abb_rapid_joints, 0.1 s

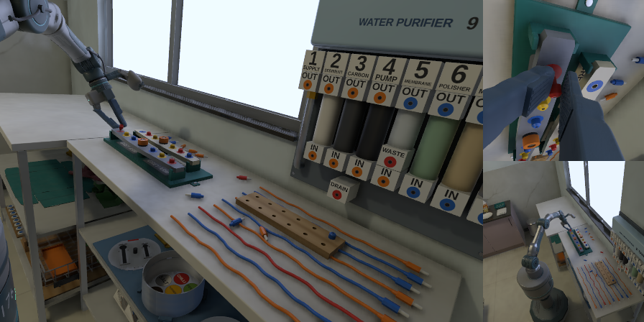R joints -67 57 57 -31 69 154, 423 620 916, 45 -19 -87, 87 30 39, 12. Torso joints 134. Base. Camera 292 -493 1197, 50 80 -33, 87 -48 15
MoveAbsJ [-67.1,56.7,57.0,-31.5,69.2,154.4], vmax, fine, tool0;
g_MoveTo 12.5;
Set_torso [134.3];
Set_base [0.0,0.0,0.0];

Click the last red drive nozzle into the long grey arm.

MoveAbsJ [-67.1,57.0,57.1,-31.5,68.8,154.7], vmax, fine, tool0;
g_MoveTo 8.8;
